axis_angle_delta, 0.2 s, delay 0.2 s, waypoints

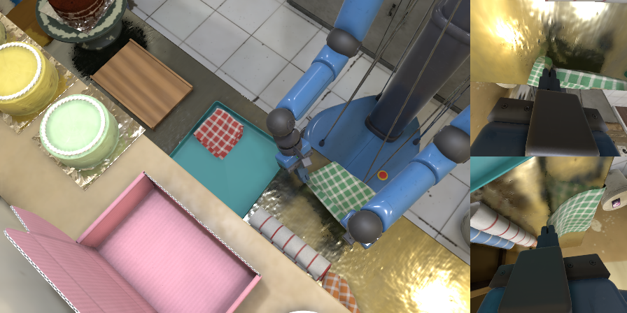R 526 -49 925, 9 54 -84, -99 11 -3, 2. L 550 161 931, -17 2 -98, -11 -99 -1, 2. Base. Camera 864 76 2078, -20 -26 -94, -68 73 -5

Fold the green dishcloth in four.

right position: 0.2 -0.1 0.3; rotation: -0.63 0.52 -0.58 0.2; gripper: 0.0
left position: 0.3 0.0 0.2; rotation: 0.69 -0.59 0.41 0.1; gripper: 0.1
base: 0.0 0.0 0.0
